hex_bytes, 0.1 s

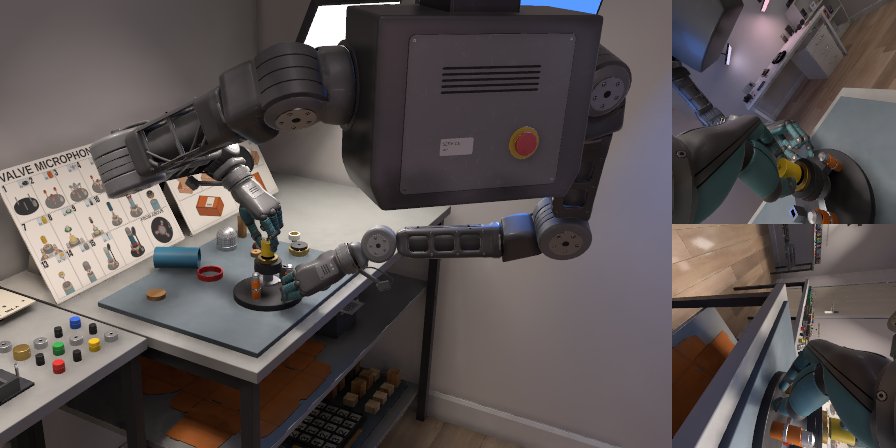R -75 701 1370, -58 62 52, -68 -2 -73, 5, tips 14 33 125, 15 60 126, 6 44 74, -10 40 66. L -127 607 1416, 23 97 9, -71 10 70, 12, tips 15 -28 123, 15 -65 125, 7 -45 63, -10 -44 56. Base. Camera 738, 1 37 93, 100 -3 0

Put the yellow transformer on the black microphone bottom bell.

800800800800800800F0080080080080080080080080080080080080080B806827800800800FFF800800800800800800800800800800800800800800800
